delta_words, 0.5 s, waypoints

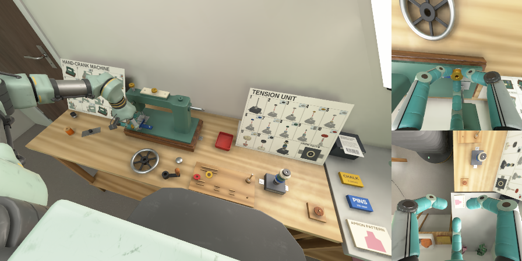R 411 297 98, 0 100 0, 72 0 69, 40, tips 0 -28 133, 24 14 133, -24 14 133. L -299 558 489, 3 99 12, -95 6 -32, 20, tips 0 19 146, 16 -9 146, -15 -8 146. Base. Head 16 51. Camera 694, 0 77 63, 100 0 0

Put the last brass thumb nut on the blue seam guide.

R right 0 open 1t500500500i500500500m500500499 L right 48 down 14 away 24 tipaway 1 ccw 20 close 15t500494497i493505496m506504497 B500500500
